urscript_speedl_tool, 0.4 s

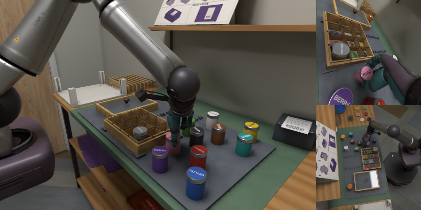R 51 326 542, -1 100 0, 10 0 100, 40, tips 15 18 124, 24 74 125, 6 72 125, -10 40 63, -21 39 57. Base. Camera 394, 0 37 93, 100 1 0

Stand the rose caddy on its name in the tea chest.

speedl(in_tool([0.001, 0.000, -0.136, 0.00, 0.00, 0.00]), a=5)
rq_move(188)
set_thumb([0.000, 0.000, 0.000])
set_index([0.000, -0.002, 0.002])
set_middle([0.000, 0.000, 0.000])
set_ring([0.000, 0.002, -0.010])
set_little([-0.001, 0.002, -0.007])
set_base([0.000, 0.000, 0.000])
